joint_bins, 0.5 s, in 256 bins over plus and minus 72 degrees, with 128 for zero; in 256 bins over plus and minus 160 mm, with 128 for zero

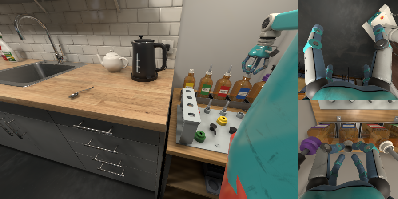R joints -11 77 26 35 71 -88 -47, 123 -859 227, 0 -1 -100, 96 -27 0, 27, tips 0 -20 123, 20 0 123, 0 21 123, -21 0 123. L joints 66 59 -59 89 -96 92 -48, 507 315 291, 0 0 -100, 0 -100 0, 126, tips 0 73 123, 73 0 123, 0 -73 123, -73 0 123. Torso joints 560. Base. Head -47 33. Camera 137 -65 414, 57 -61 -54, -73 -68 0

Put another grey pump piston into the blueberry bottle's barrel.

100 120 146 171 133 123 154 43 128 130 127 124 128 126 128 124 126 133 128 126 128 128 128 128 128 128 128 255 128 128 128 128 128 128 128 128 128 128 128 128 128 128 128 128 128 128
